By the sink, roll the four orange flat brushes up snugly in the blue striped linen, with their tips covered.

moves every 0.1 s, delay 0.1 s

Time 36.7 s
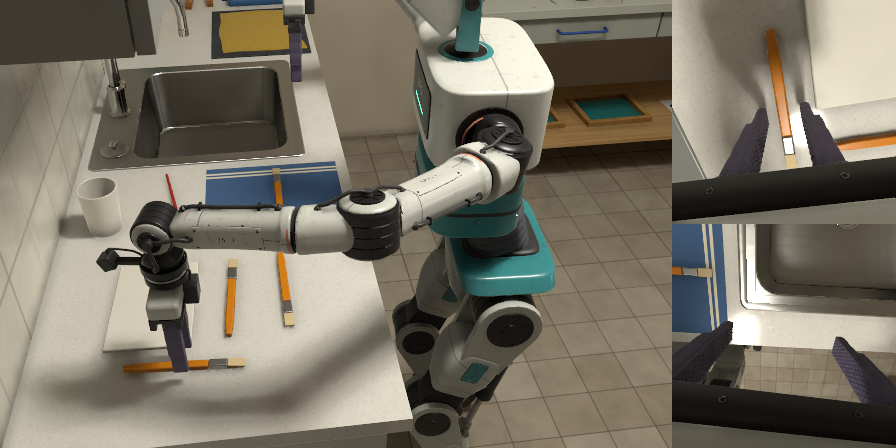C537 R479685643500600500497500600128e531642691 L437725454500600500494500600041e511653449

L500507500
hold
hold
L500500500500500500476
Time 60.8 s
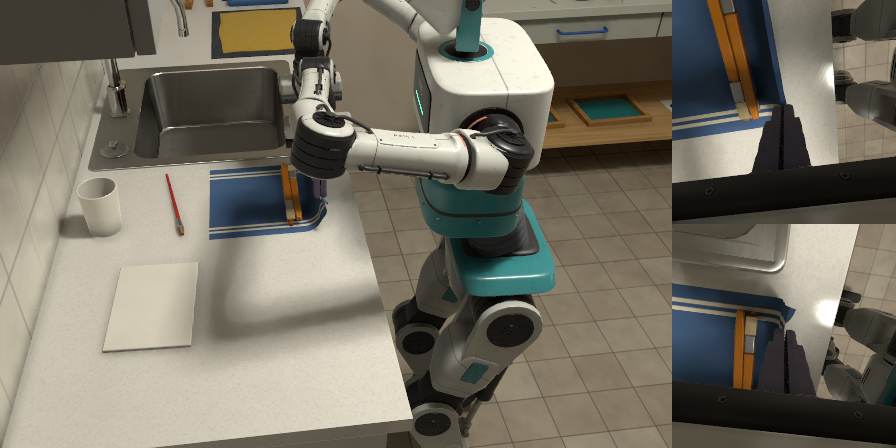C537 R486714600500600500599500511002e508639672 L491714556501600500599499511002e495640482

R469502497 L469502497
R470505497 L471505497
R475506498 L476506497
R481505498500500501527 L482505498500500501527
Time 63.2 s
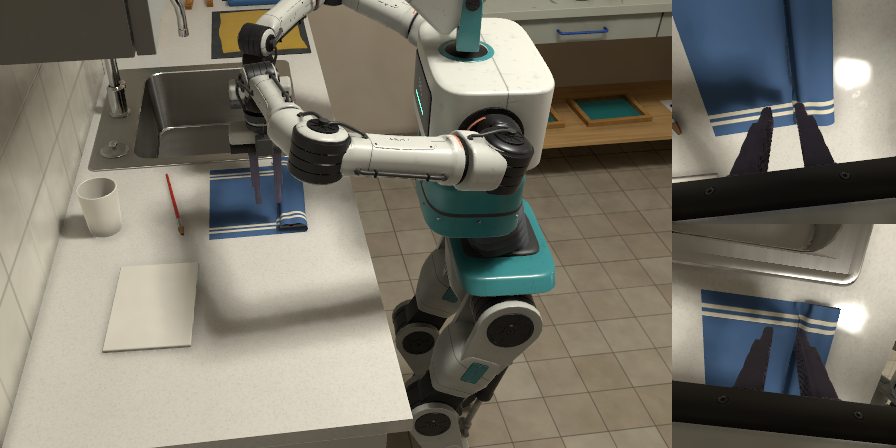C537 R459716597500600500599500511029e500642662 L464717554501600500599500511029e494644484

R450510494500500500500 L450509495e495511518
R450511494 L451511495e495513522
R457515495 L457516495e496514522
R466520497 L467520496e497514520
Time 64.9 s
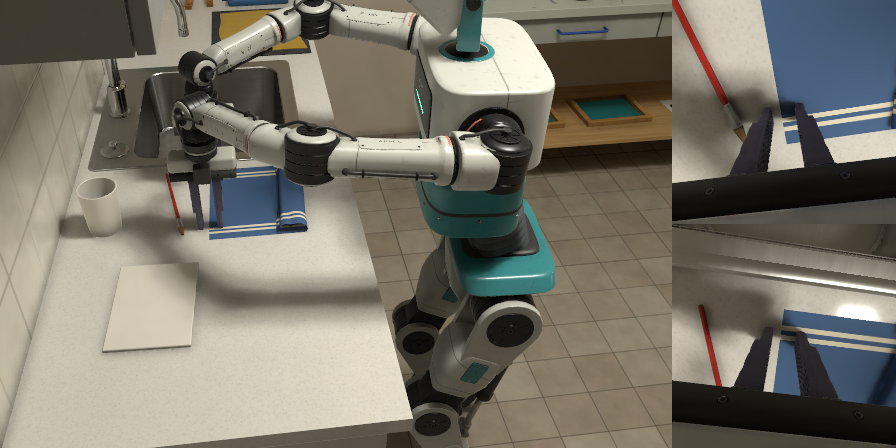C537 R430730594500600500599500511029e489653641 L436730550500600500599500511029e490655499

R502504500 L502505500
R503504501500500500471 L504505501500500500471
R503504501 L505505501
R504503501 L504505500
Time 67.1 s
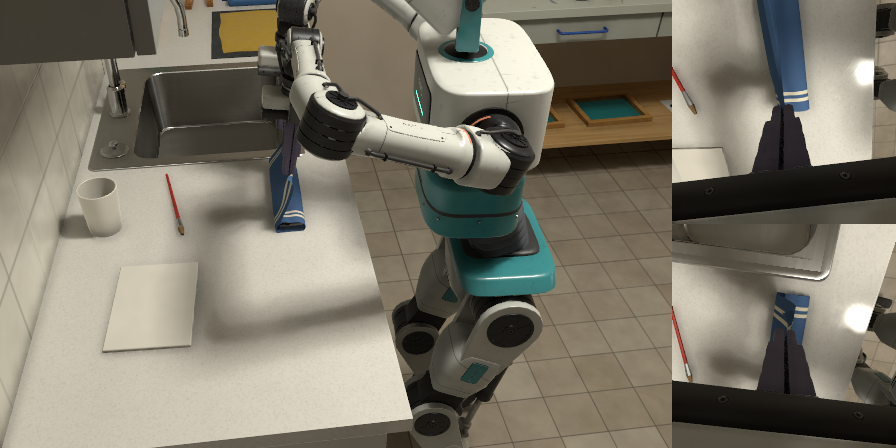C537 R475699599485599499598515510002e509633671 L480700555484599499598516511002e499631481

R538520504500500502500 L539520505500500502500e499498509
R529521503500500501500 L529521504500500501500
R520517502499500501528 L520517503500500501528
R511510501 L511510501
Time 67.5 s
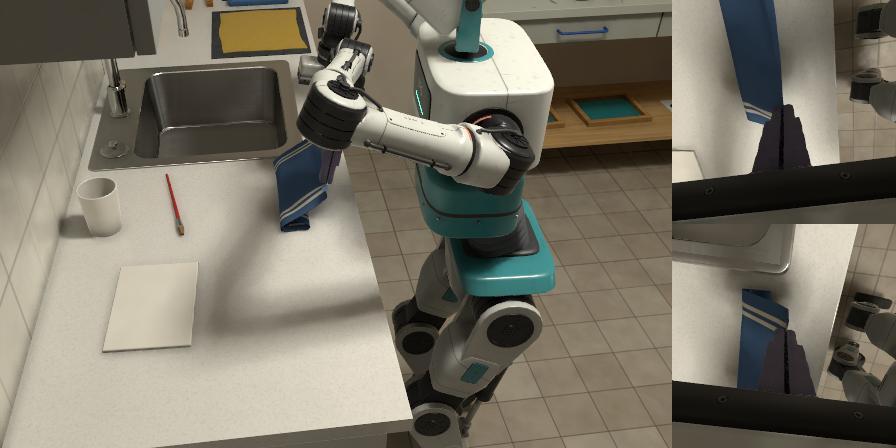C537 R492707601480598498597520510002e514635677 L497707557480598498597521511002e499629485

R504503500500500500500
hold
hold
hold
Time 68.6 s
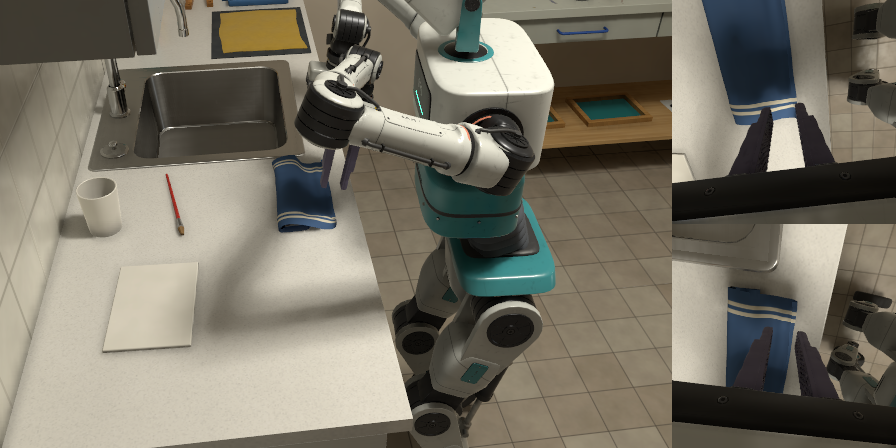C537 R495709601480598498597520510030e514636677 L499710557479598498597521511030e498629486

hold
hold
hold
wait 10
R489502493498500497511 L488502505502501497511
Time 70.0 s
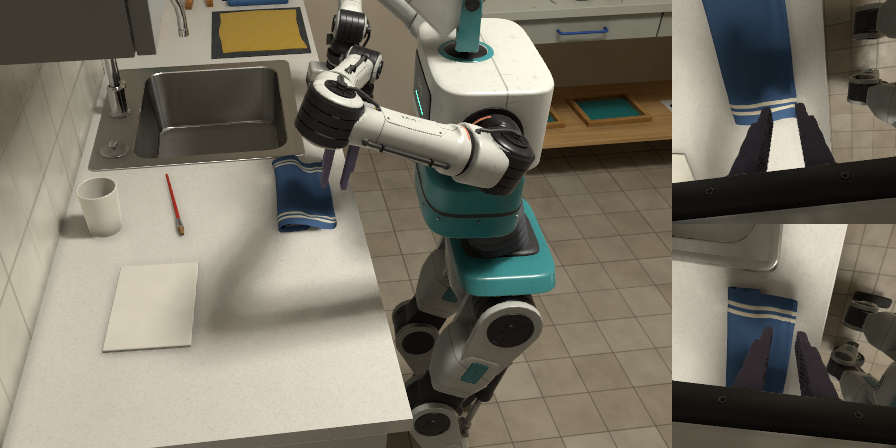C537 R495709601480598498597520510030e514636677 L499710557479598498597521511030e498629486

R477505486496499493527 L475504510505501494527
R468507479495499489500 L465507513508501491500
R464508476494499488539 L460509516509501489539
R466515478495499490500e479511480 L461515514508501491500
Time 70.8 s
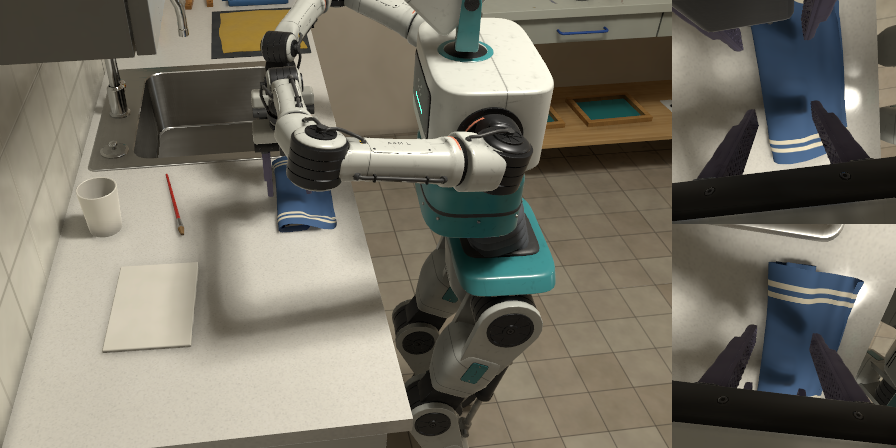C537 R474720588502599487599499511069e501645666 L476720565499599513599499510069e493647484

R500518500 L500518500
R500510500 L500510500
hold
L500500500
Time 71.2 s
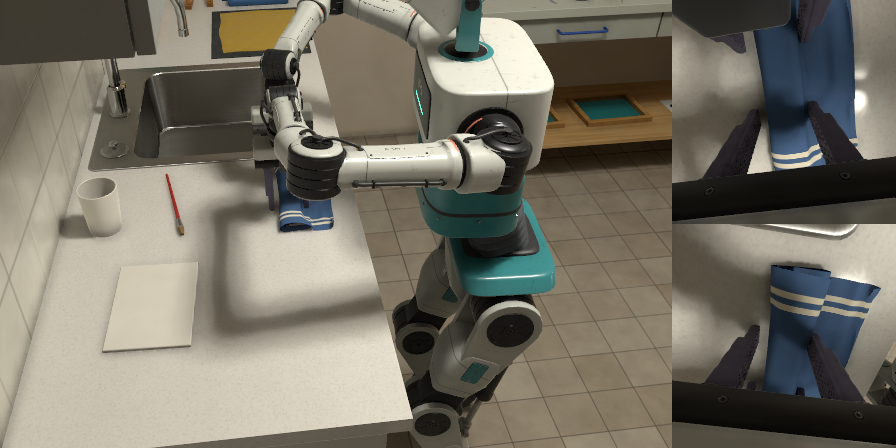C537 R473728588502599487599500511062e500648666 L476728566499599514599500510062e493651484

R500500500500500500479 L500500500500500500479
R500500500
hold
hold
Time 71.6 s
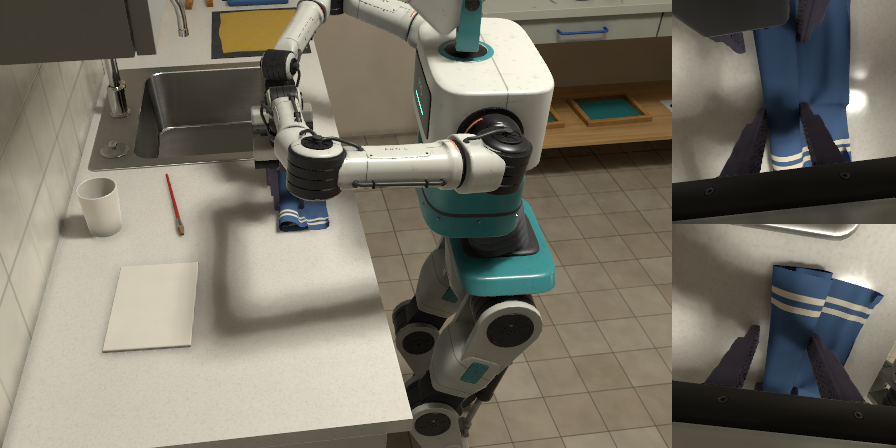C537 R473728588502599487599500511062e500648666 L476728566499599514599500510041e493651484

hold
hold
hold
hold
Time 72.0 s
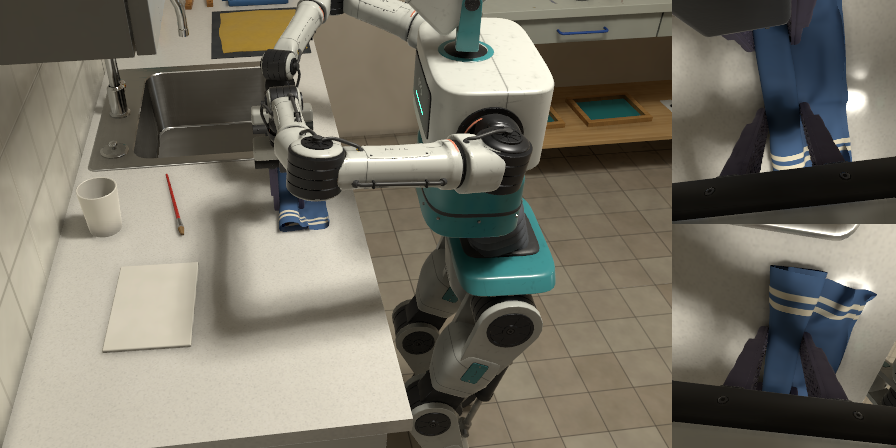C537 R473728588502599487599500511041e500648666 L476728566499599514599500510041e493651484

R500500500500500500497 L500500500500500500497
R500500500500500500496 L500500500500500500509
R500500500500500500509
R500500500500500500497
R500500500500500500497 L500500500500500500497
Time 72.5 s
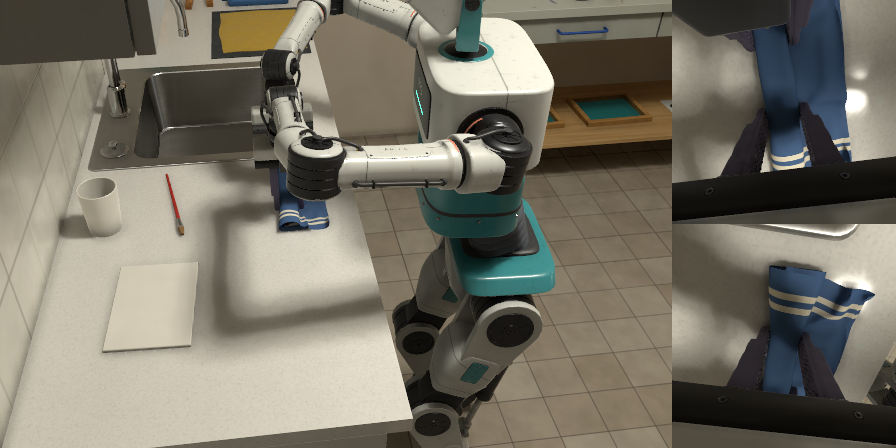C537 R473728588502599487599500511037e500648666 L476728566499599514599500510040e493651484

R500500500500500500497
hold
R500500500500500500497 L500500500500500500509
L500500500500500500497
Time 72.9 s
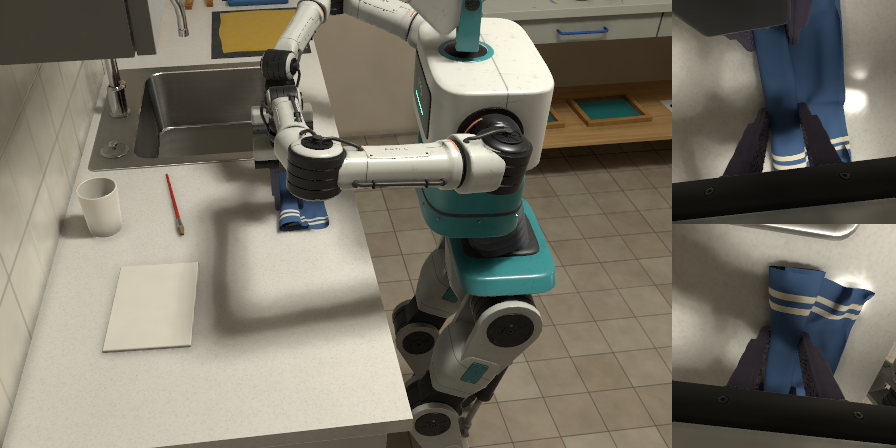C537 R473728588502599487599500511037e500648666 L476728566499599514599500510037e493651484

hold
R500500500500500500509
hold
R500500500500500500497
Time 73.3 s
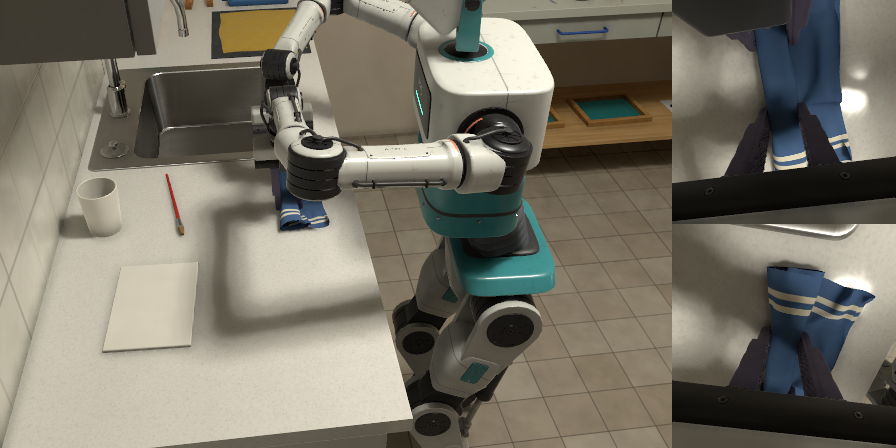C537 R473728588502599487599500511035e500648666 L476728566499599514599500510035e493651484

hold
hold
R500501500500500500496
R500502500500500500509
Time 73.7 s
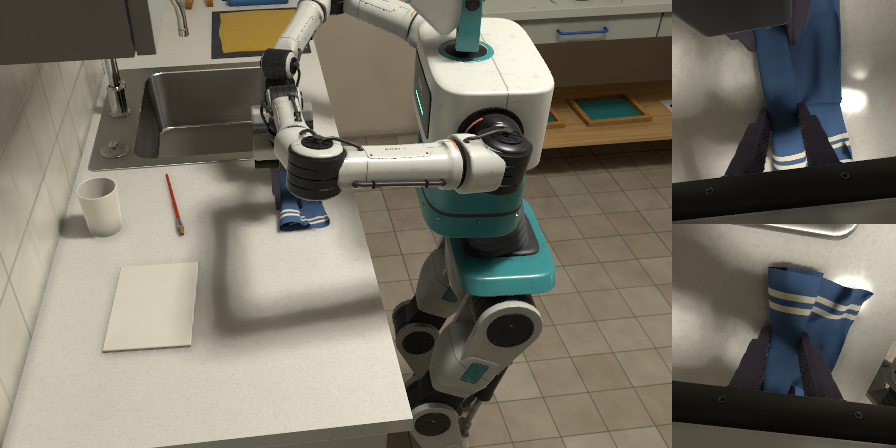C537 R473728588502599487599500511034e500648666 L476728566499599514599500510035e493651484

hold
hold
R500503501
hold
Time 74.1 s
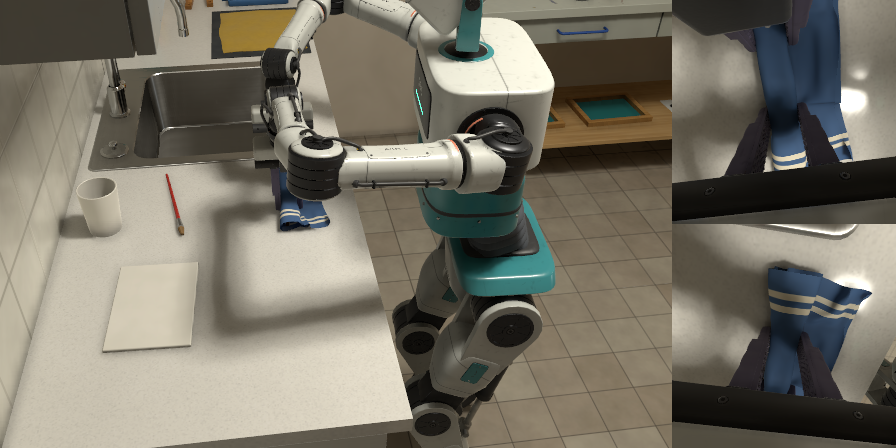C537 R473728588502599486599500511035e500648666 L476728566499599514599500510035e493651484

hold
hold
R497490500499500505500 L497489499500500505500
R494479500499500510500 L494478499499500510500e504478498
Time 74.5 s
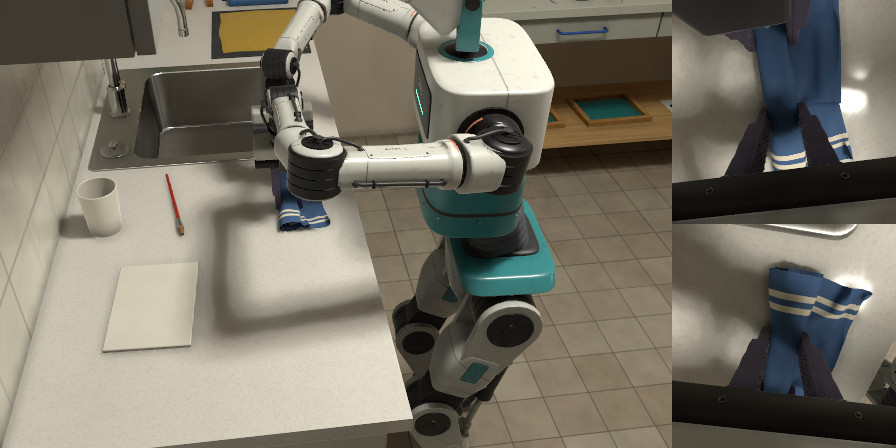C537 R473728588501599486599501511035e500648666 L476728566498599514599501510035e493651484

R491476500499501516500 L492475499498500515500
R488477499498501520500 L488477499497500520500
R485478498497500523500 L485478498497500523500
R485478498497500524500 L485477498497500524500
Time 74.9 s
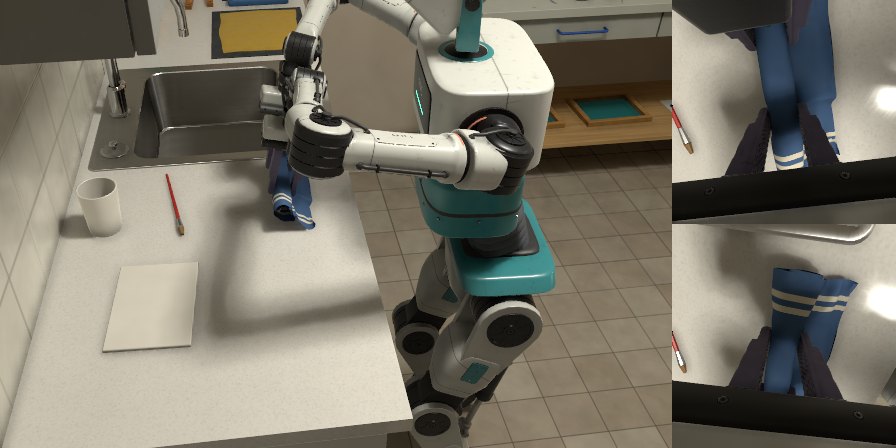C537 R468717588474595484596527510035e505644670 L471717565472595511596527510035e495641484

R485477499498500524500e509493508 L485477498497500524500
R485477499498500523500e507495506 L485478498497500523500
R486479499497500521500e505500504 L486479498497500522500
R488481499498500519500 L489481499498500519500
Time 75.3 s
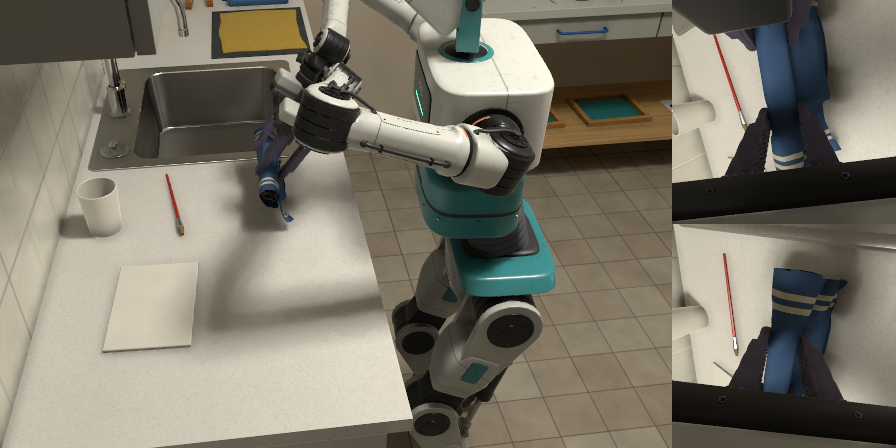C537 R462707587442579480580560509035e509641674 L464707564439579508580560508035e497632487

R494488499499500512500 L494488499499500511500
R498498500 L498498500
R502512500500500499500 L502512500
R506524501500500497500 L507524501500499497500
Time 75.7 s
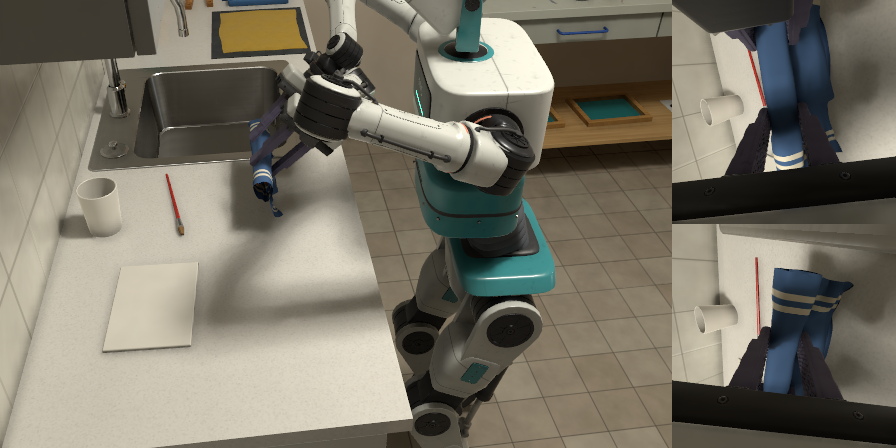C537 R460704587432570479570571508035e509642675 L462704564429570507570571507035e497629491

R512529501501500492500 L512529501500499492500e494512503
R516529502502500487500 L515529502501500487500e496511498
R516527502502500484500 L516527501502500484500
R514524501502500483500 L514523501502500483500
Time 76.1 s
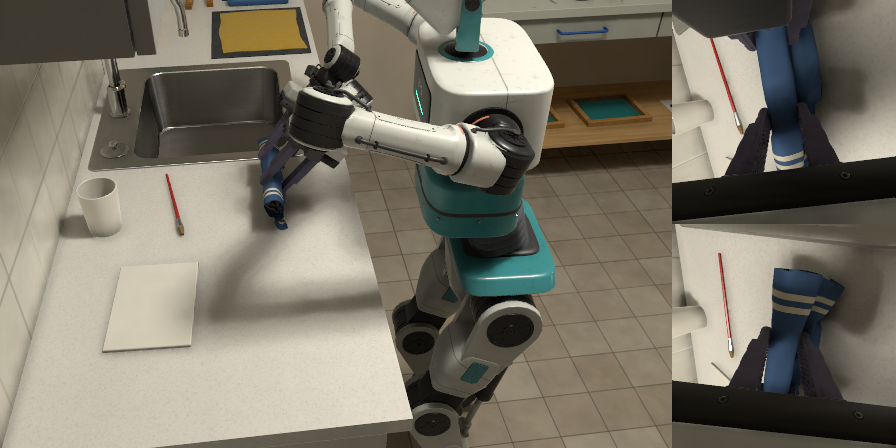C537 R465716587443579480580560509035e507646674 L468716565440579507580560508035e495634492

R511518502502500480500e497494494 L511518501502500481500
R508512502502500478500 L509513501503500478500
R507509501503500476500 L507510500503500476500
R506508501503500476500 L506509500503500476500
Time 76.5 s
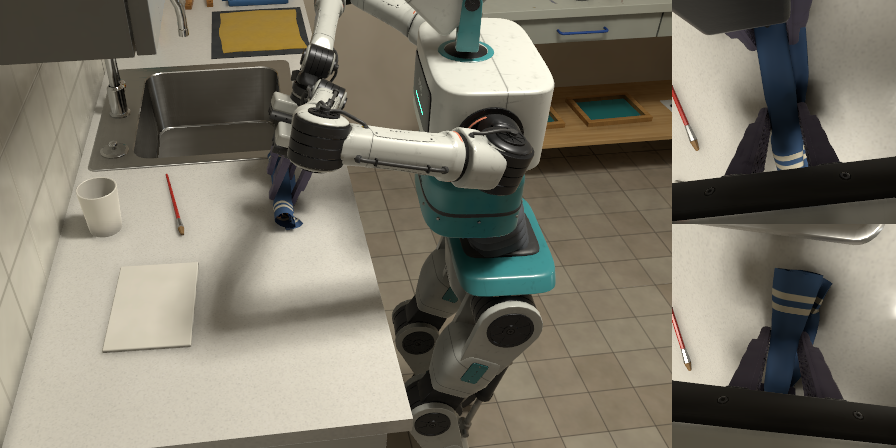C537 R470724588470594483594532511035e506645672 L472724565467594510594532510035e494641487

R505508501502500478500 L505508500503500478500
R504508500502500482500 L505508500503500481500
R503505500502500490500 L503505500502500489500
hold
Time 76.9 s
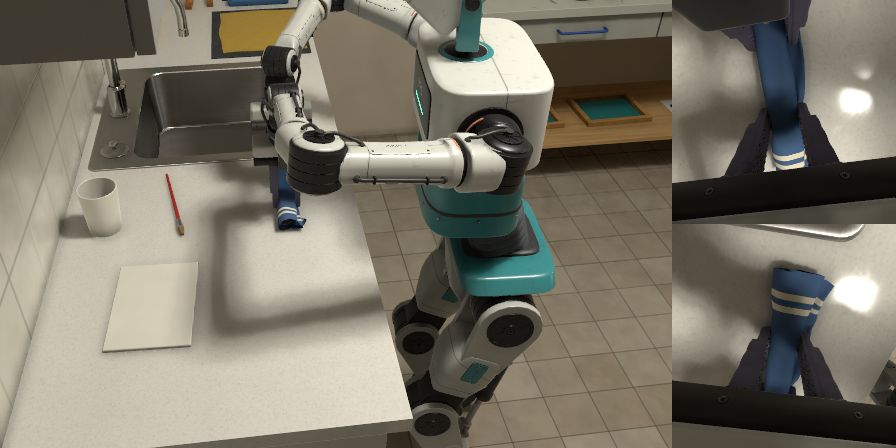C537 R472727588501599486599501511035e501646666 L474727565498599514599500511035e493649484

R501500501500501500500
hold
R499501500
R499501500500500500515 L499500500500500500516
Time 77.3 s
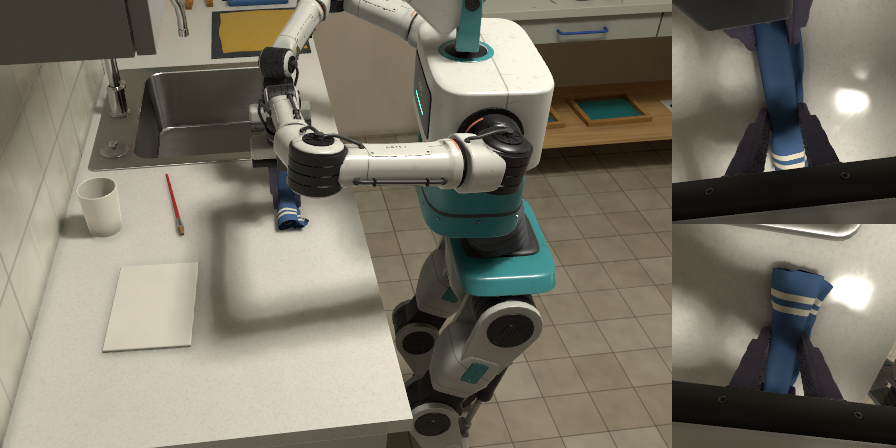C537 R472727588501599486599500511035e500647665 L475727566499599514599500511035e493650484

hold
hold
L500500500
hold
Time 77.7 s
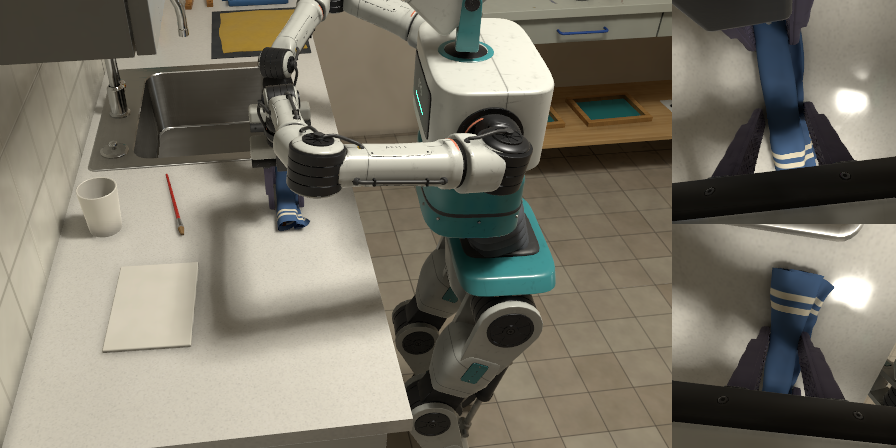C537 R472727588501599486599500511047e500647665 L474727566499599514599500511051e493650484

hold
hold
hold
hold
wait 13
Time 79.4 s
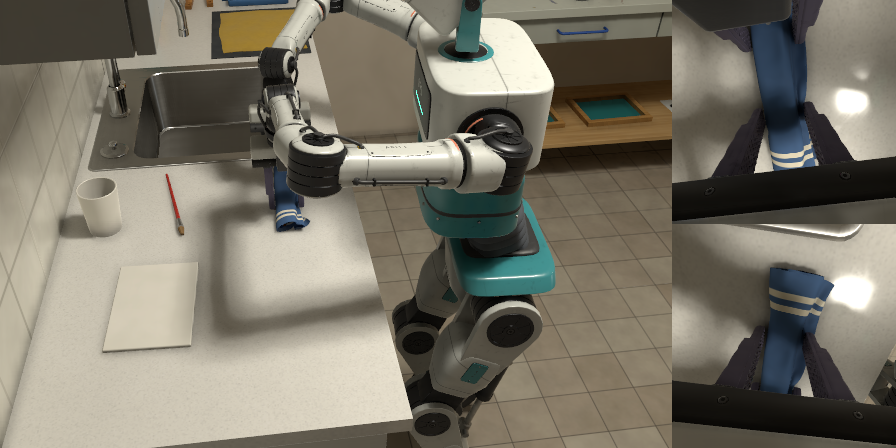C537 R472727588501599486599500511050e500647665 L474727566499599514599500511051e493650484

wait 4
R500496500500500500508 L500497500499500500507
R500485500501500500500 L500486499498500500500
R501474503503500500518 L501474497497500500517e502483504
R502468509504500500500 L504468491497500500500e505478498
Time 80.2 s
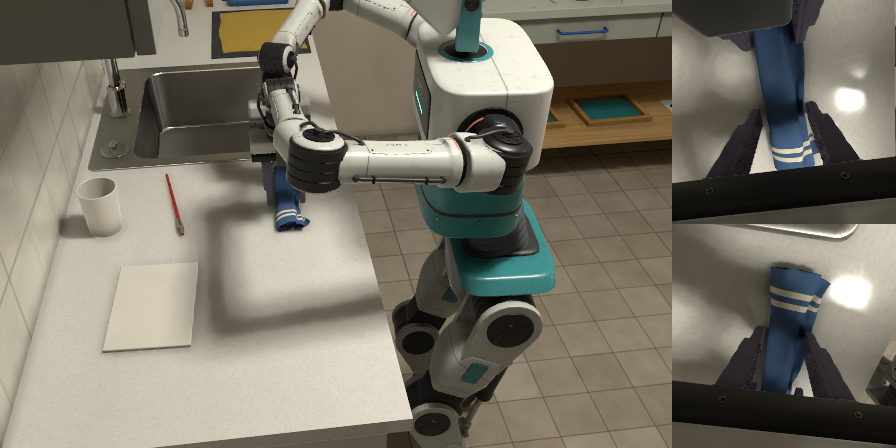C537 R472723588501599488599500511050e500646665 L474723565499599512599500511067e493648484

R503467518504500501532 L507466484496500499514e507479491
R505466528504500501500 L512466475496500499500e510480484
R507465534504499500512 L515466468495500499513
R508465536505500500500 L516465465495500499500
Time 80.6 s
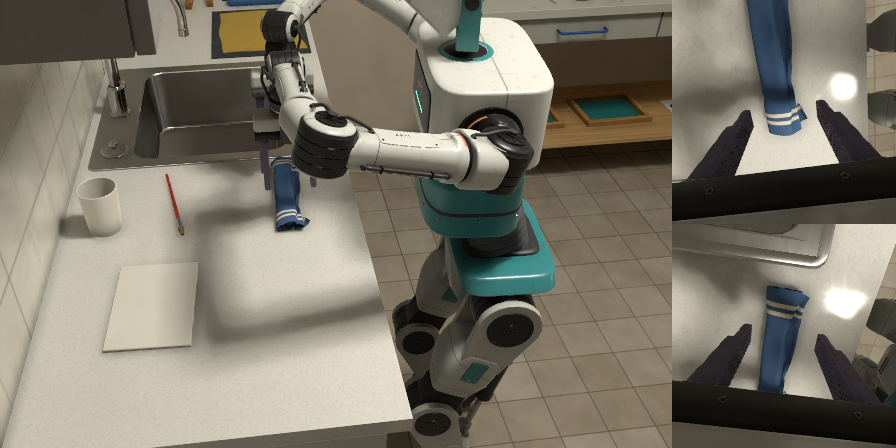C537 R474708598500600493599501511092e505639669 L478708556499600507599500511092e496639480

R507468534505500500506 L515468468495500499505
R506476527504500500500 L511476476496500499500
R504485518503500499500 L507485484
R501493508e504494501 L503493492
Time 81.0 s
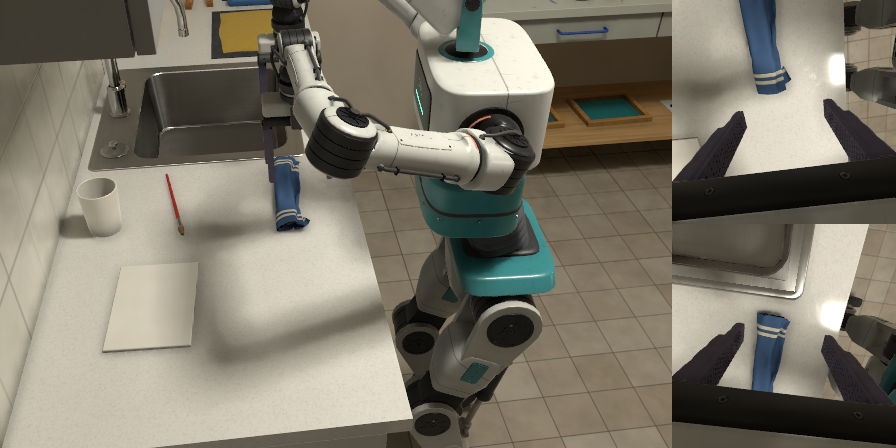C537 R477695611499600499599501511100e514635677 L484695544500600501599500511100e502632471

hold
L500500500499500500500
hold
hold
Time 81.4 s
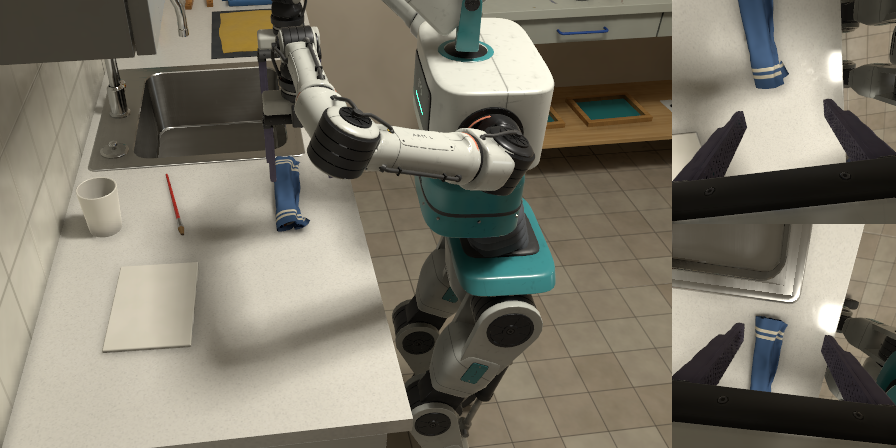C537 R477694612500600500599500511100e515634677 L485694543500600500599500511100e503631470

hold
hold
hold
hold
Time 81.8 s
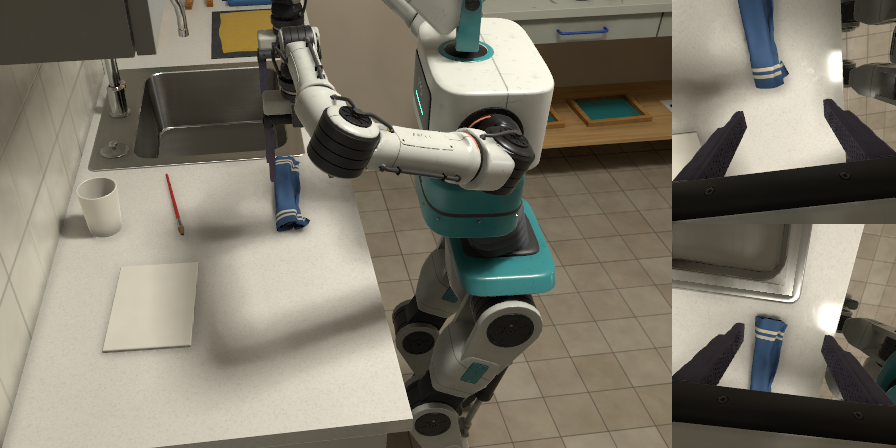C537 R477694612500600500599500511100e515634677 L485694543500600500599500511100e503631470

hold
hold
hold
hold
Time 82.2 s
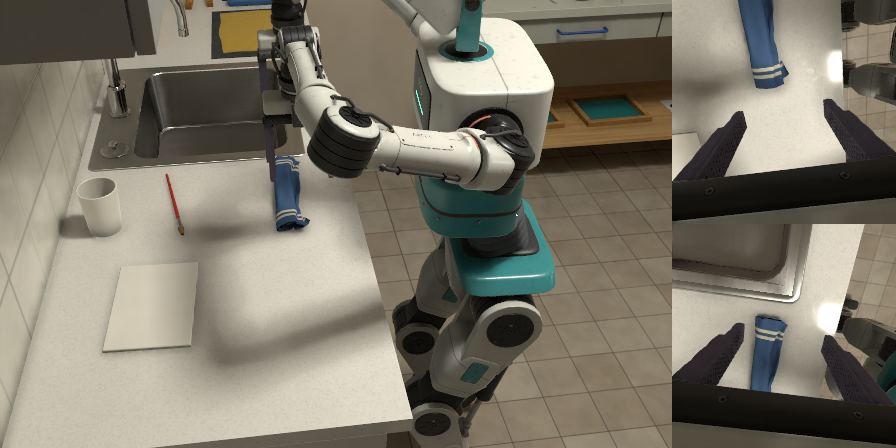C537 R477694612500600500599500511100e515634677 L485694543500600500599500511100e503631470

done
